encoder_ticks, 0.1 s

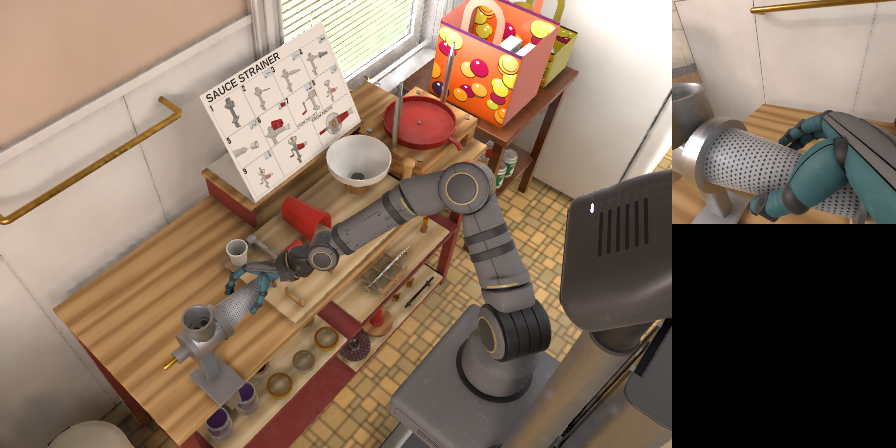R joints 32 48 54 110 -25 -8 36, 537 237 171, -1 73 -68, 100 2 1, 59, tips 12 4 104, 18 75 106, 4 75 105. Torso joints 553. Base. Camera -33 582 1220, 42 -47 -78, -74 -67 1
2412,2598,2660,3303,1758,1953,2462,59,12,4,104,18,75,106,4,75,105,553,0,0,2048

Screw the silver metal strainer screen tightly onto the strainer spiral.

2344,2636,2538,3408,1701,1474,2262,59,12,3,104,18,75,106,4,75,105,553,0,0,2048
